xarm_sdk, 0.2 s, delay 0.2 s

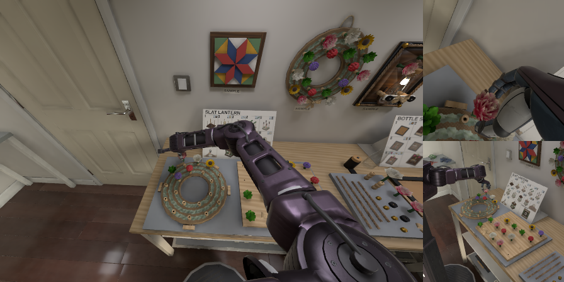R 635 -113 137, 0 0 -100, 94 -35 0, 47, tips 13 9 104, 20 69 105, 5 68 105, -8 35 49, -18 34 45. Base. Head -26 44. Camera 126 -38 710, 65 -31 -70, -44 -90 0
arm.set_servo_cartesian([635.0, -113.4, 137.5, -179.9, -0.1, 69.6])
arm.set_gripper_position(491)
arm.move_thumb(13.2, 9.3, 104.5)
arm.move_index(19.7, 68.6, 105.5)
arm.move_middle(5.3, 68.5, 105.1)
arm.move_ring(-8.0, 35.2, 49.0)
arm.move_little(-17.8, 34.0, 44.7)
base.move(0.0, 0.0, 0.0)
head.move(-25.9, 44.0)

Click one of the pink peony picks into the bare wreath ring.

arm.set_servo_cartesian([634.9, -113.6, 133.3, -180.1, -0.2, 69.7])
arm.set_gripper_position(334)
arm.move_thumb(12.2, 16.3, 104.5)
arm.move_index(19.3, 65.5, 105.4)
arm.move_middle(5.3, 65.3, 104.5)
arm.move_ring(-8.1, 35.4, 48.7)
arm.move_little(-17.4, 34.1, 44.7)
